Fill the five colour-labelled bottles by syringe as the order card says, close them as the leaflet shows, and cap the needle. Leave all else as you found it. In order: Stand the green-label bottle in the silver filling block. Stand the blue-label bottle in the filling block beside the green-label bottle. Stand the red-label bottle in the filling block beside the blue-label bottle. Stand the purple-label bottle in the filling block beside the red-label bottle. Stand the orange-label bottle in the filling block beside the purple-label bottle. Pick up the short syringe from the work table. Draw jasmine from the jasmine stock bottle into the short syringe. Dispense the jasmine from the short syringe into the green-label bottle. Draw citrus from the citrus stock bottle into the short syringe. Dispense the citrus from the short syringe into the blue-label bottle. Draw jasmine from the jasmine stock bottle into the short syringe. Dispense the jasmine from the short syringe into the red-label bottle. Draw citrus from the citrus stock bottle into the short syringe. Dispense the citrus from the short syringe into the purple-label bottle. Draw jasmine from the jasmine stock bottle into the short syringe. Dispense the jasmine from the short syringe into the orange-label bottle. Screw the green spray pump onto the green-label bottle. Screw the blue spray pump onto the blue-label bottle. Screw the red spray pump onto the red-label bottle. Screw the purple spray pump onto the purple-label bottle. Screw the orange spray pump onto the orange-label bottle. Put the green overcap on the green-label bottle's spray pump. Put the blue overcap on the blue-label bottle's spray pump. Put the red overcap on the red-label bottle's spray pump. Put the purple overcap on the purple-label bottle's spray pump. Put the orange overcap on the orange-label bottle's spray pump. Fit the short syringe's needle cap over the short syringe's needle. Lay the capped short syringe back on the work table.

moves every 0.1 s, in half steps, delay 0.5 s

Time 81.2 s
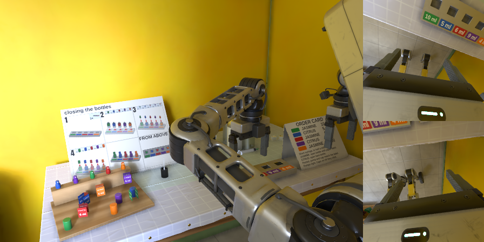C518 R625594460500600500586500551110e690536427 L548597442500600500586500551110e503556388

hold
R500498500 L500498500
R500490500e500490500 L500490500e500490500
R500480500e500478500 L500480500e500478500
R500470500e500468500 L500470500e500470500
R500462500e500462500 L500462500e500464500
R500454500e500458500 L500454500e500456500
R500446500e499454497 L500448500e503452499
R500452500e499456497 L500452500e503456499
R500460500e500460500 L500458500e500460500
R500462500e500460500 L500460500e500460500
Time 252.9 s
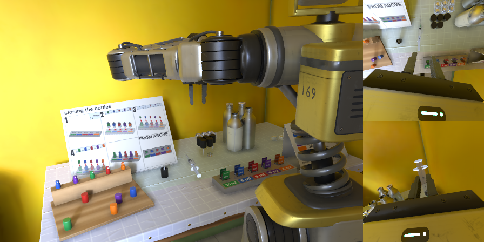C518 R634562539489502599599500511015e689560431 L513566501499599514599500511033e461521444

L446524480500444493500
L441526477500438493500
L441528477498436492500
L441528479498436492500
L440528478497436493500
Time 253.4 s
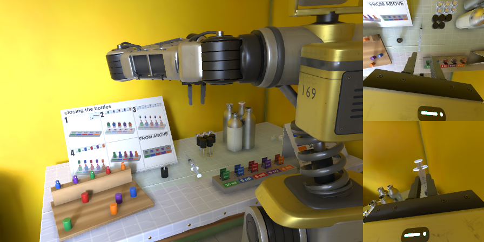C518 R634562539489502599599500511015e689560431 L511567500498599513598499518033e460521443

L441526477497438493500
L441526477498438492500
L440528478500436493500
L440528478499436494500
L441528477498436496500
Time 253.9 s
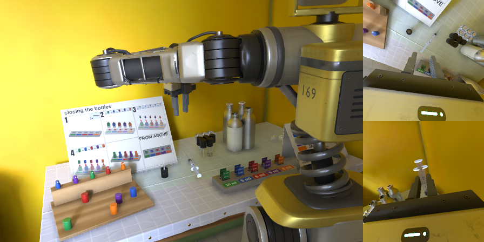C518 R634562539489502599599500511015e689560431 L495574494498599512572493569033e453523430

L441528477499436494500
L440528478499436494500
L440526478497436493500
L443526478498438496500
L443528478498438496500
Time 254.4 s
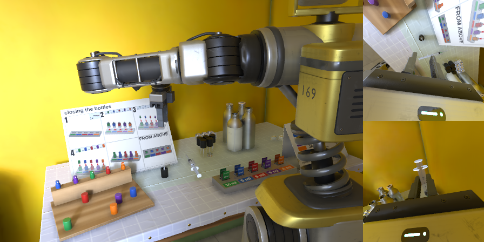C518 R634562539489502599599500511015e689560431 L479582488499600509520491598033e449523418

L441528477498436496500
L440526478498436496500
L441528477498436496500
L441528477499436497500
L441528477498436499500
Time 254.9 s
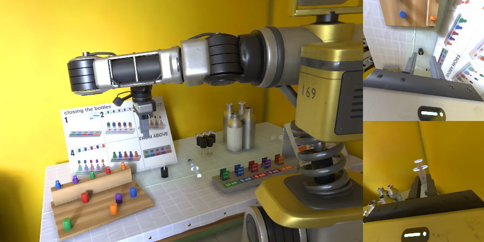C518 R634562539489502599599500511015e689560431 L461590481499600506454494589033e447522408

L440526478497436498500
L440526478498438499500
L443528478498438499500
L443528478498436499500
L441528479498436499500
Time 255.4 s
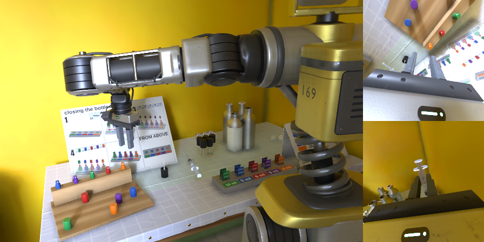C518 R634562539489502599599500511015e689560431 L446597476499600504414497551033e447522404

L441526479498438499500e500504514
L449524479498444499500
L455518484500454500500
L476512489497474501500
L492502497
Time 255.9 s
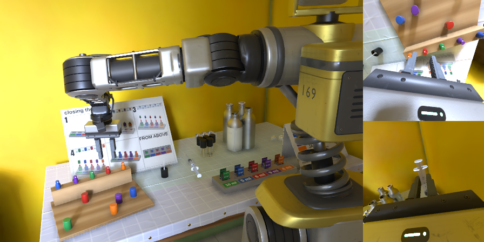C518 R634562539489502599599500511015e689560431 L430604469500600502400500493033e447523403

hold
L500500500502500501500
L500500500
hold
L500504500500500500497
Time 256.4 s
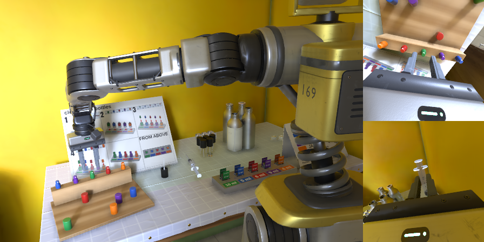C518 R634562539489502599599500511015e689560431 L418610465500600500414500449033e447525406

L502522501500500500497
L502540501498500499493
L500542500
L500532500
L500518500
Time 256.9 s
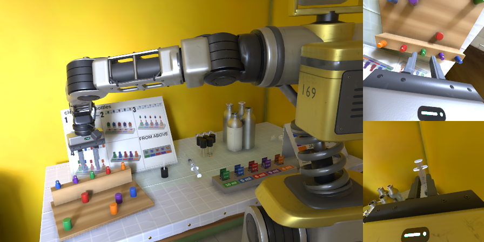C518 R634562539489502599599500511015e689560431 L418610465500600500414500449033e447525406

hold
L500500500
L500500500502500501485
hold
hold
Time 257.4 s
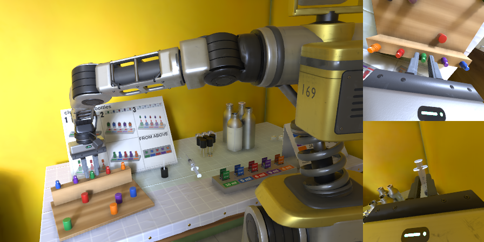C518 R634562539489502599599500511015e689560431 L418618465500600499414500449023e448528410

hold
hold
hold
L500476500
L500450500
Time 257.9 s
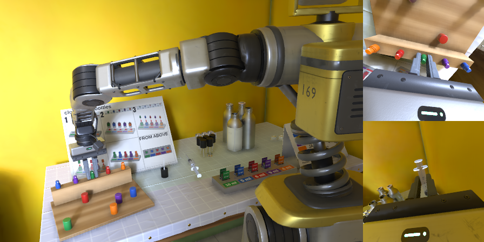C518 R634562539489502599599500511015e689560431 L418619465500600500414500449015e448529410

L502434501
L509432501498498499500
L532434503498492499500
L557442502500484500500
L577450504500478500500
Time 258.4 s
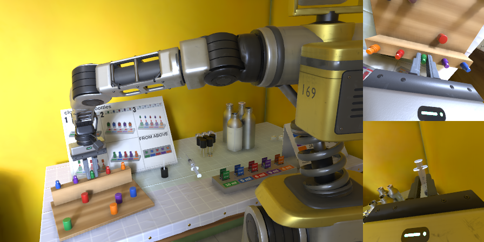C518 R634562539489502599599500511015e689560431 L418617465500600500414500449015e448528409

L590458506499474497500
L596460508499472497500
L598460506500472500500
L598460506500472500500
L598460506498472499500
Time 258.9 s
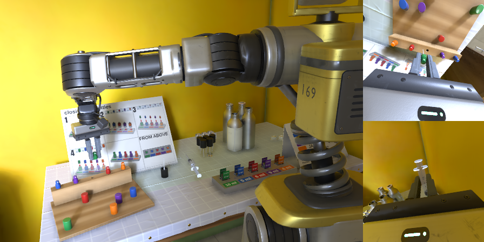C518 R634562539489502599599500511015e689560431 L425600465499600500417500444015e447520401

L598462506499472497500
L598466506499472497500
L599476507498472499500
L604488508498472499500
L604504508500472500500e503516556
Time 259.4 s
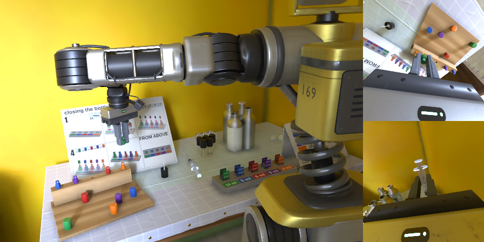C518 R634562539489502599599500511015e689560431 L450588467499600501434500425015e447517396

L602518507500470500500
L599526507501470498500
L600534506499472497500
L600536506500472500500
L599534507500472500500
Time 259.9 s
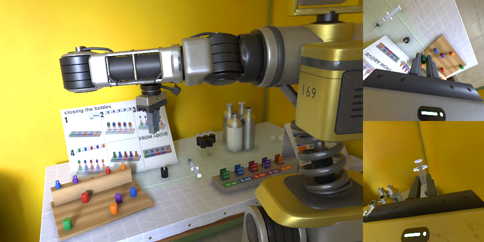C518 R634562539489502599599500511015e689560431 L477580469500600500456500410015e447520404

L598534506501472498500e541536579
L596534505500472500500
L592532507500474500500
L583534506501478498500
L554536503501486498500
